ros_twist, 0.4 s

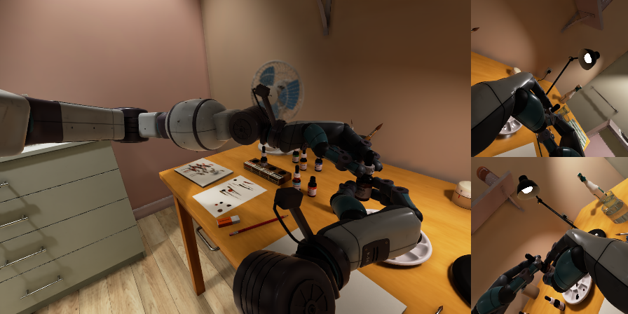R 669 -108 188, 80 59 -5, 59 -80 0, 18, tips 20 38 152, 31 76 155, 8 77 155. L 674 -95 227, -25 -93 -27, -97 26 1, 2, tips 21 -44 152, 24 -76 156, 9 -55 79. Base. Camera 306 -256 410, 50 77 -40, 82 -57 -7

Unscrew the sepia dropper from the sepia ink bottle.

right_twist: {linear: {x: 0.000, y: 0.000, z: 0.000}, angular: {x: 0.00, y: 0.00, z: 0.00}}
right_gripper: {position: 0.003}
right_thumb: {thumb_x: 0.000, thumb_y: 0.000, thumb_z: 0.000}
right_index: {index_x: 0.000, index_y: 0.000, index_z: 0.000}
right_middle: {middle_x: 0.000, middle_y: 0.000, middle_z: 0.000}
left_twist: {linear: {x: -0.003, y: 0.001, z: -0.001}, angular: {x: 0.01, y: -0.01, z: 0.49}}
left_gripper: {position: 0.000}
left_thumb: {thumb_x: 0.000, thumb_y: 0.000, thumb_z: 0.000}
left_index: {index_x: 0.000, index_y: 0.000, index_z: 0.000}
left_middle: {middle_x: 0.000, middle_y: 0.000, middle_z: 0.000}
cmd_vel: {linear: {x: 0.000, y: 0.000}, angular: {z: 0.000}}
